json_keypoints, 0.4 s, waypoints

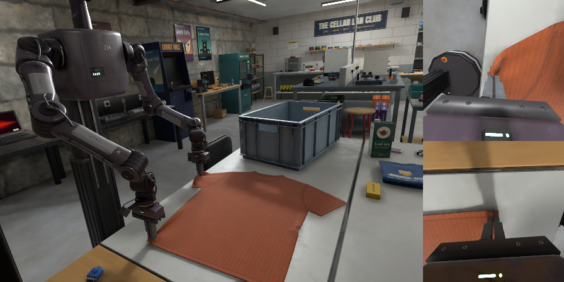R 483 -192 26, 1 0 -100, -100 -2 -1, 4. L 360 301 28, 0 0 -100, 100 2 0, 3. Base. Camera 1090 -703 589, -51 80 -30, 85 52 -8
{"right": {"points": [482.5, -192.2, 145.9, 495.2, -192.2, 26.0, 471.4, -192.7, 25.8]}, "left": {"points": [360.4, 301.7, 148.4, 371.7, 301.7, 28.4, 348.6, 301.2, 28.4]}, "base": [0.0, 0.0, 0.000]}

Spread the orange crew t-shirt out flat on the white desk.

{"right": {"points": [458.3, -192.6, 147.9, 468.9, -192.8, 27.8, 447.0, -193.0, 27.9]}, "left": {"points": [338.4, 302.2, 152.8, 348.3, 302.0, 32.8, 327.6, 301.9, 32.8]}, "base": [-0.1, 0.2, 0.000]}
